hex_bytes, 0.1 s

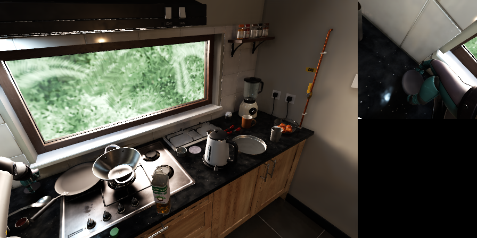R -868 743 696, -2 100 4, -60 -4 80, 72, tips 15 2 124, 24 90 125, 6 88 125, -10 42 57, -22 41 51. Base. Camera 790, -2 46 89, 100 5 0

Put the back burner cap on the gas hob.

84179272D8098047D465B8008008008008008008008008008008008007FC80D7F9800800800
